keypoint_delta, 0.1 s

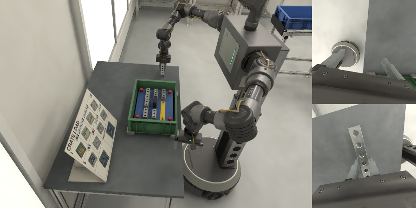R 101 1036 1510, 0 100 0, 100 0 -4, 25. L 209 984 710, 0 100 0, -98 0 20, 110. Base. Camera 1096, 3 68 73, 100 -5 0

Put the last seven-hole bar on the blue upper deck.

R501495496522500499476500501 L500500500 B500500500
